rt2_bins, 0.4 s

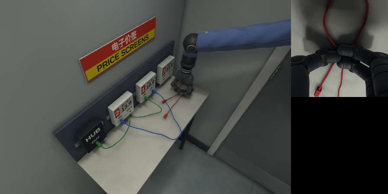R 760 -604 828, 1 0 -100, -98 -17 -1, 0, tips 0 -9 158, 15 6 160, -15 5 160. Camera 428 76 1597, 46 -48 -75, -73 -68 0

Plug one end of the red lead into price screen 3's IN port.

0 126 120 124 126 128 132 255 128 128 128 128 128 128 128 128 128
